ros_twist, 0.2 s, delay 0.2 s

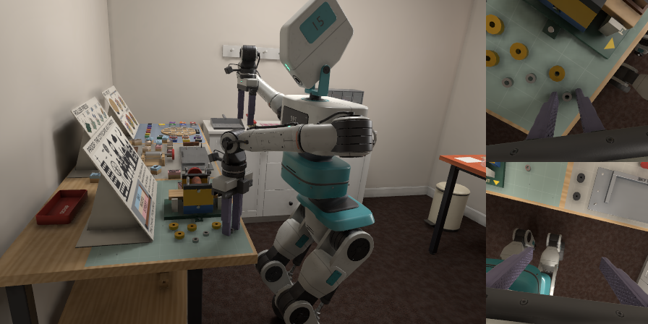R 261 -216 1082, 0 0 -100, 0 -100 0, 128. L 440 255 854, 0 0 -100, -80 -60 0, 34. Base. Camera 676 1054 1327, -30 -90 -31, -95 29 5

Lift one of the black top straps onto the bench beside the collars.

right_twist: {linear: {x: 0.000, y: 0.000, z: 0.000}, angular: {x: 0.00, y: 0.00, z: 0.00}}
right_gripper: {position: 0.128}
left_twist: {linear: {x: 0.008, y: -0.016, z: 0.198}, angular: {x: 0.00, y: 0.00, z: -0.66}}
left_gripper: {position: 0.074}
cmd_vel: {linear: {x: 0.000, y: 0.000}, angular: {z: 0.00}}
